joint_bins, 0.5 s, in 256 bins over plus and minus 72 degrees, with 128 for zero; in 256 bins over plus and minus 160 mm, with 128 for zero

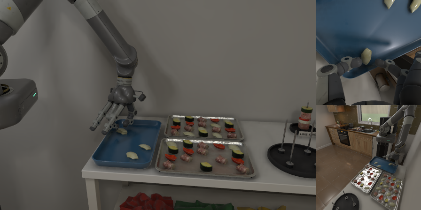R joints -55 44 -35 116 18 48 120, 453 165 32, -13 -14 -98, -66 -72 19, 33, tips 0 -29 158, 30 125 157, 0 27 160, -30 125 156. Torso joints 849. Base. Camera 455 -828 491, 14 93 -35, 99 -15 -1

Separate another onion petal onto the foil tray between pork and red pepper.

130 131 130 127 131 125 127 56 128 128 128 128 128 128 128 128 128 128 128 128 128 128 128 128
